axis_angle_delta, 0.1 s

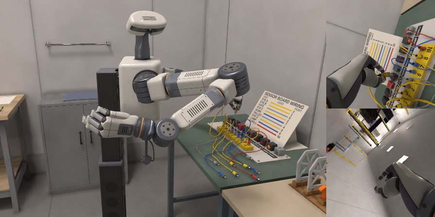R -99 -525 453, -76 60 25, -60 -79 8, 12, tips 15 28 125, 15 66 125, 6 44 74, -10 40 66, -22 39 59. L 615 295 223, 26 41 -87, -95 29 -15, 2, tips 14 -33 125, 19 -57 127, 6 -45 63, -10 -43 56, -22 -42 51. Base. Camera 58 -1311 710, 6 96 -29, 100 -7 0

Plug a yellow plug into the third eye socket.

right position: 0.0 0.0 0.0; gripper: 1.2; thumb: 0.0 0.0 0.0; index: 0.0 0.0 0.0; middle: 0.0 0.0 0.0; ring: 0.0 0.0 0.0; little: 0.0 0.0 0.0
left position: 3.9 4.1 -0.5; rotation: 0.92 -0.12 -0.38 9.1; gripper: 0.0; thumb: 0.2 -2.0 -0.7; index: 0.0 2.1 -0.9; middle: 0.0 0.0 0.0; ring: 0.0 0.0 0.0; little: 0.0 0.0 0.0
base: 0.0 0.0 0.0
